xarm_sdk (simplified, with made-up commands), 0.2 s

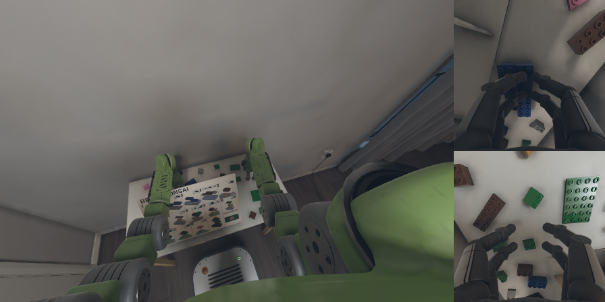R 502 -274 70, 0 0 -100, -98 19 0, 44, tips 18 -30 146, 18 30 147, -18 30 146, -18 -30 147. L 549 128 47, 1 0 -100, 93 36 0, 7, tips 19 10 147, 18 -12 147, -18 -11 147, -18 10 146. Base. Camera 105 -22 907, 57 -17 -81, -29 -96 0
right.set_servo_cartesian([501.5, -274.4, 70.2, 180.0, 0.2, -100.8])
right.set_gripper_position(296)
right.move_thumb(18.4, -29.7, 146.1)
right.move_index(18.4, 30.2, 146.9)
right.move_middle(-18.4, 30.2, 146.5)
right.move_ring(-18.4, -29.8, 146.9)
left.set_servo_cartesian([548.9, 127.8, 46.8, 179.7, 0.3, 111.2])
left.set_gripper_position(44)
left.move_thumb(18.8, 10.4, 147.0)
left.move_index(18.4, -12.1, 147.1)
left.move_middle(-18.4, -10.8, 146.6)
left.move_ring(-18.4, 9.9, 146.5)
base.move(0.0, 0.0, 0.0)

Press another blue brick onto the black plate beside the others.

right.set_servo_cartesian([501.4, -274.4, 70.2, 180.1, 0.3, -100.8])
right.move_thumb(18.4, -30.4, 145.5)
right.move_index(18.4, 30.3, 146.9)
right.move_middle(-18.4, 30.4, 146.5)
right.move_ring(-18.4, -29.7, 147.0)
left.set_servo_cartesian([544.6, 126.9, 47.0, 179.7, 0.3, 111.2])
left.set_gripper_position(34)
left.move_thumb(18.8, 10.3, 147.0)
left.move_index(18.4, -10.7, 147.0)
left.move_middle(-18.4, -9.7, 146.7)
left.move_ring(-18.4, 10.4, 147.0)
base.move(0.1, 0.0, 0.0)
